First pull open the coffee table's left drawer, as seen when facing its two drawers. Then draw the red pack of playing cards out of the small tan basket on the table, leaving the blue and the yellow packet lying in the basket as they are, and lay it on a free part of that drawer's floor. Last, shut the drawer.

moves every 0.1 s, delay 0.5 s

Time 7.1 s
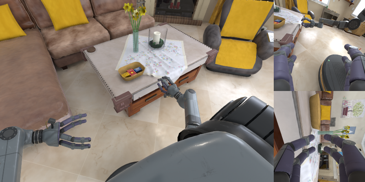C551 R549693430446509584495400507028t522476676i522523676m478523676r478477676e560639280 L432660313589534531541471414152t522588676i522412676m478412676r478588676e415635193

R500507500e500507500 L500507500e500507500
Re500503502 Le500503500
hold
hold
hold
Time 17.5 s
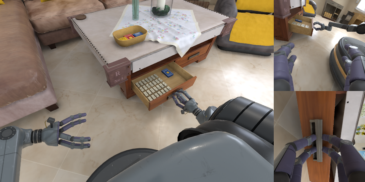C551 R574694395445508583496400507014t522483675i522516675m478516675r478483676e567637254 L432659313589534531541471414152t522588676i522412676m478412676r478588676e414635192

Rt500490500i500505499m500505499r500495499
Rt500499501i500507501m500508501r500493501
Rt500502501m500506501r500496501
Rm500504502
Ri500501501m500501501
hold
R500500500 L500500500
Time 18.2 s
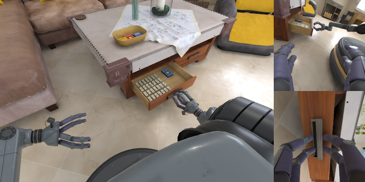C551 R575694394445509583495400507030t522472675i522521674m478521674r478478675e567637253 L432659313589534531541471414152t522588676i522412676m478412676r478588676e414635193

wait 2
R505497492499501500500t500495500i500505500m500505500r500495500
R509492485498501501500t500487500i500514500m500513500r500487500
R505478487495503503500t500479500i500522500m500521500r500479500
R499464495491506505500e505490465
R495453499488507507500
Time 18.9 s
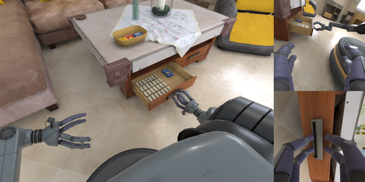C551 R575694394445509583495400507032t522474675i522525676m478526676r478474676e567637253 L432659313589534531541471414152t522588676i522412676m478412676r478588676e414635193

R493449500487508508500
R491452502488508507500
R490456505489507507500
R487460507490507507500e502495492
R484462510490507507500e486506500
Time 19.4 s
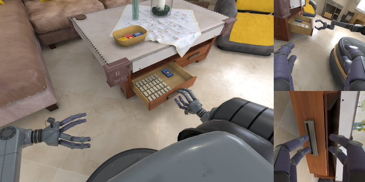C551 R577685389450514585500401516068t522456676i522543676m478543676r478457676e568634242 L432659313589534531541471414152t522588676i522412676m478412676r478588676e414635193

R483463513489507506500e484511508
R479463517488508506500e481515518
R475462521488509507500e476519529
R471462525487509508500e482519538
R469463526487509508500
